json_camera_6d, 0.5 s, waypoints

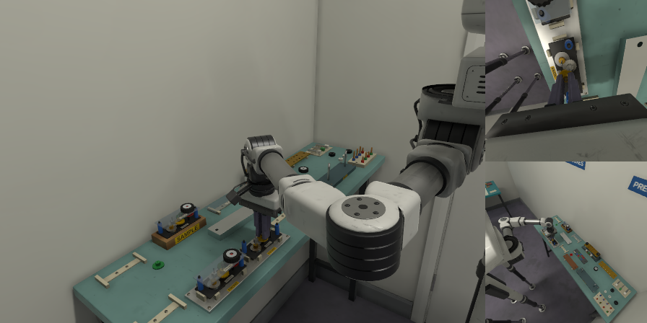R 51 180 843, 4 92 39, -78 -21 59, 9. Base. Camera 1347, -5 -92 -39
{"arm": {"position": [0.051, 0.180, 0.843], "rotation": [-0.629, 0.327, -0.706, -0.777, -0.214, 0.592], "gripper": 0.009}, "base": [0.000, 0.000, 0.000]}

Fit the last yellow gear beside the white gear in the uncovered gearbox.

{"arm": {"position": [0.051, 0.183, 0.845], "rotation": [-0.628, 0.328, -0.705, -0.777, -0.215, 0.592], "gripper": 0.024}, "base": [0.000, 0.000, 0.000]}
